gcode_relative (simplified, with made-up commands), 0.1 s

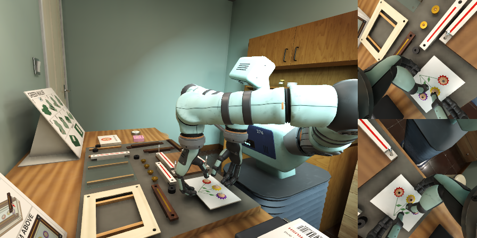R 466 150 876, 64 5 -77, -77 0 -64, 41, tips 13 14 104, 18 67 106, 3 68 106. L 536 150 876, -64 5 -77, -77 0 64, 40, tips 13 -14 104, 18 -65 105, 3 -67 106. Base. Camera 783 514 1131, -43 -88 -19, -90 43 5

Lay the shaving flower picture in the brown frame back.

T1 G91 G1 X-0.8 Y-2.4 Z10.4 A0.0 B-0.1 C1.5 S37.9
T1 M100 (index) 0.0 -1.6 0.7
T1 M100 (middle) 0.0 -1.1 0.0
T2 G91 G1 X-0.4 Y-0.9 Z10.2 A0.2 B0.3 C1.0 S38.3
